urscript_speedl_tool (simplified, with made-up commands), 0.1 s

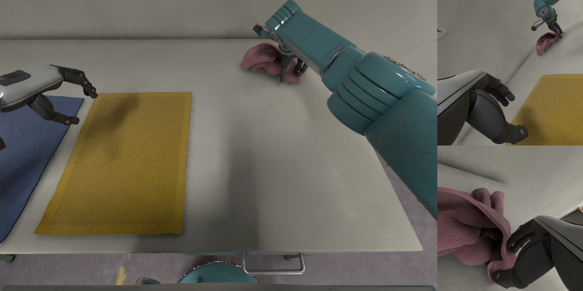R 233 430 554, 1 100 1, 85 -1 53, 45, tips 15 16 124, 21 77 125, 4 77 125. L -288 313 301, 14 94 31, -40 34 -85, 50, tips 15 -15 124, 21 -79 125, 4 -80 126. Base. Head 0 57. Camera 1252, 0 84 54, 100 0 0

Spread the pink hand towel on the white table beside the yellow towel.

right: speedl(in_tool([0.000, 0.000, 0.000, 0.00, 0.00, 0.00]), a=5)
right: rq_move(131)
right: set_thumb([0.000, 0.000, 0.000])
right: set_index([0.000, 0.000, 0.000])
right: set_middle([0.000, 0.000, 0.000])
left: speedl(in_tool([0.000, 0.000, 0.000, 0.00, 0.00, 0.00]), a=5)
left: rq_move(122)
left: set_thumb([0.000, 0.000, 0.000])
left: set_index([0.000, 0.000, 0.000])
left: set_middle([0.000, 0.000, 0.000])
set_base([0.000, 0.000, 0.00])
set_head([0.00, 0.00])
